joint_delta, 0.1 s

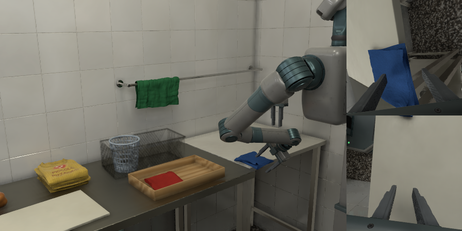R joints 82 47 -101 90 86 -75 -50, 633 -330 142, -3 -1 -100, 100 7 -3, 40. L joints 50 8 -111 109 5 -102 25, 463 -38 5, 67 4 -74, -74 -5 -67, 88. Torso joints 932. Base. Camera -764 1295 710, 83 -51 -24, -53 -85 -2

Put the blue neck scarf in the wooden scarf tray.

L510507509481508530489500 B500500500
